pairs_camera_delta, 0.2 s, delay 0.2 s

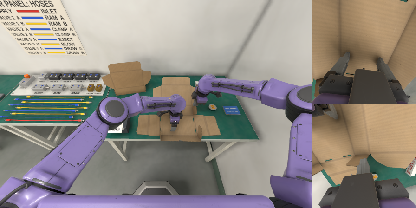R 253 0 772, 0 50 87, 1 -87 50, 0. L 105 123 774, 0 62 79, -1 79 -62, 83. Base. Head 0 52. Camera 700, 0 -62 -79

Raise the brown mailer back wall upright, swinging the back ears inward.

R: position x=+0 y=+37 z=-21 | L: position x=+1 y=+5 z=+5 rotation rx=+0.0 ry=-0.1 rz=-0.1 grip=+1 | base forward=+0 left=+0 turn_left=+0.0 | head pan=-0.1 tilt=-0.1
